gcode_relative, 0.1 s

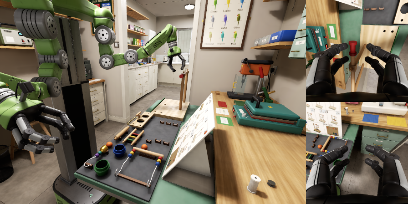R 471 -399 245, 77 28 -58, 34 -94 0, 39, tips 18 -28 147, 18 27 146, -18 28 146, -18 -27 146. L 539 396 366, 31 -2 -95, -95 -11 -31, 42, tips 19 29 146, 18 -29 147, -18 -29 146, -18 29 147. Base. Camera 833 -573 462, -42 85 -33, 89 45 3

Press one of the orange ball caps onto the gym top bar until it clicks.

T1 G91 G1 X0.0 Y0.0 Z0.0 A0.0 B0.0 C0.0 S39.0
T2 G91 G1 X0.3 Y-23.0 Z-6.7 A-1.2 B-0.1 C-0.6 S41.7
